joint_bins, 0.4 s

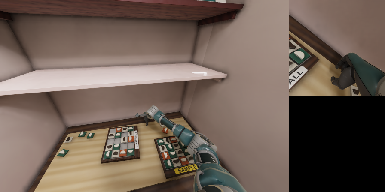R joints 29 51 -23 80 36 -62 34, 609 -436 81, 1 0 -100, 92 -39 1, 17, tips 15 24 124, 15 69 125, 6 43 71, -10 41 64, -22 39 59. Torso joints 765. Base. Camera 126 -60 693, 70 -52 -49, -60 -80 0

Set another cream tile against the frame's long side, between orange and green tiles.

109 156 143 102 189 160 59 45 128 128 128 128 128 128 128 129 130 128 128 129 128 128 128 128 128 128 128
